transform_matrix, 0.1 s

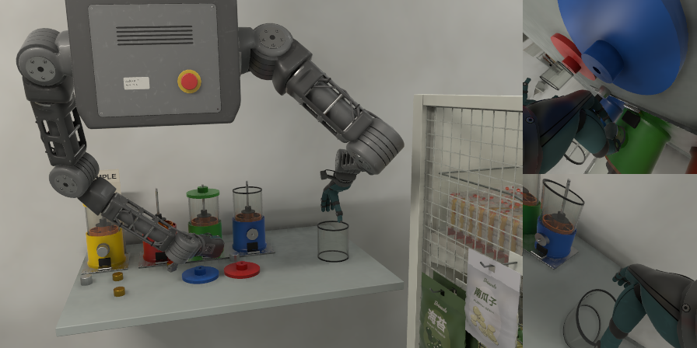R 378 -492 145, 0 0 -100, 100 9 0, 96, tips 15 -22 118, 21 116 119, 4 117 120, -13 116 116. L 423 -83 72, 100 6 2, -6 90 42, 16, tips 16 -26 124, 16 -68 125, 6 -45 63, -10 -43 56. Base. Camera -1067 -79 572, 97 -12 -19, -13 -99 -3
right matrix: -0.085 0.996 0.002 0.378 0.996 0.085 -0.001 -0.492 -0.001 0.002 -1.000 0.145; gripper: 0.096; thumb: 0.015 -0.022 0.118; index: 0.021 0.116 0.119; middle: 0.004 0.117 0.120; ring: -0.013 0.116 0.116
left matrix: -0.006 -0.060 0.998 0.423 0.422 0.905 0.057 -0.083 -0.907 0.422 0.020 0.072; gripper: 0.016; thumb: 0.016 -0.026 0.124; index: 0.016 -0.068 0.125; middle: 0.006 -0.045 0.063; ring: -0.010 -0.043 0.056
base: 0.000 0.000 0.000

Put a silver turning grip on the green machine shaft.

right ring: -0.013 0.117 0.116
left matrix: -0.006 -0.061 0.998 0.425 0.422 0.905 0.058 -0.082 -0.906 0.422 0.021 0.073; gripper: 0.001; thumb: 0.018 -0.046 0.118; index: 0.018 -0.048 0.119; middle: 0.006 -0.045 0.062; ring: -0.010 -0.042 0.056
